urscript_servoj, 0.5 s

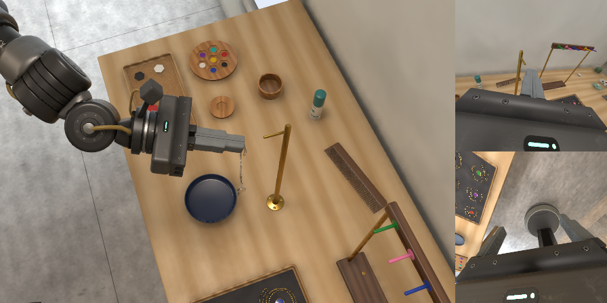R joints 141 -15 -125 77 -49 58 -172, 495 65 1082, 0 0 -100, 0 -100 0, 110. L joints 63 116 -51 136 -34 -37 124, 427 607 1130, 90 37 -22, 38 -92 -1, 0. Torso joints 631. Camera 576 313 1777, -21 38 -90, 90 43 -3
servoj([2.4609, -0.2604, -2.1867, 1.3432, -0.8599, 1.0173, -3.0035]) # right
rq_move(0) # right
servoj([1.0981, 2.0240, -0.8882, 2.3713, -0.5909, -0.6436, 2.1677]) # left
rq_move(255) # left
set_torso([0.631])

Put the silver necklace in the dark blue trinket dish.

servoj([1.1883, 2.1037, -1.0897, 2.3908, -0.4667, -0.5647, 2.0492]) # left
